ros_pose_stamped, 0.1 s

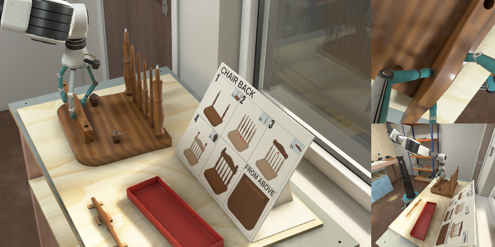R 450 -450 81, -3 5 -100, -63 77 6, 69, tips 0 -5 197, 51 29 200, -51 29 200. Base. Camera -964 -1198 1018, 81 23 -54, 27 -96 0
pose: {position: {x: 0.4499, y: -0.4497, z: 0.0807}, orientation: {x: 0.334, y: -0.942, z: -0.028, w: 0.004}}
gripper: {position: 0.0691}
thumb: {thumb_x: 0.0000, thumb_y: -0.0049, thumb_z: 0.1966}
index: {index_x: 0.0515, index_y: 0.0286, index_z: 0.2000}
middle: {middle_x: -0.0514, middle_y: 0.0293, middle_z: 0.2001}
base: {forward: 0.0000, left: 0.0000, turn_left: 0.000}

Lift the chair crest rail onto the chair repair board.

pose: {position: {x: 0.4498, y: -0.4498, z: 0.0804}, orientation: {x: 0.334, y: -0.942, z: -0.028, w: 0.004}}
gripper: {position: 0.0914}
thumb: {thumb_x: 0.0000, thumb_y: -0.0086, thumb_z: 0.1947}
index: {index_x: 0.0649, index_y: 0.0359, index_z: 0.1985}
middle: {middle_x: -0.0648, middle_y: 0.0366, middle_z: 0.1986}
base: {forward: 0.0000, left: 0.0001, turn_left: 0.000}
